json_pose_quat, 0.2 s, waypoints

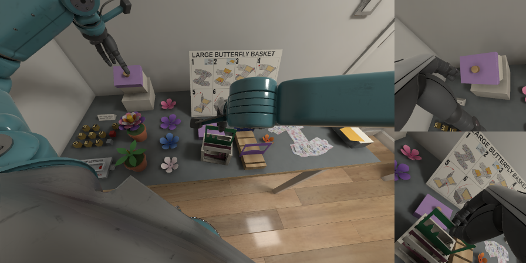R 420 108 183, 4 2 -100, 90 43 5, 0, tips 15 40 124, 21 53 125, 4 52 125. L 409 508 285, 12 -9 -99, -22 -97 6, 96, tips 15 12 123, 21 -106 124, 4 -106 125. Base. Camera 150 38 509, 52 31 -79, 51 -86 0
{"right": {"position": [0.420, 0.108, 0.183], "rotation": [0.011, 0.534, 0.845, 0.021], "gripper": 0.000, "thumb": [0.015, 0.040, 0.124], "index": [0.021, 0.053, 0.125], "middle": [0.004, 0.052, 0.125]}, "left": {"position": [0.409, 0.508, 0.285], "rotation": [0.038, 0.991, -0.111, 0.064], "gripper": 0.096, "thumb": [0.015, 0.012, 0.123], "index": [0.021, -0.106, 0.124], "middle": [0.004, -0.106, 0.125]}, "base": [0.000, 0.000, 0.000]}

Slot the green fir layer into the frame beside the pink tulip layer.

{"right": {"position": [0.420, 0.108, 0.168], "thumb": [0.015, 0.049, 0.121], "index": [0.021, 0.048, 0.123], "middle": [0.004, 0.048, 0.124]}}
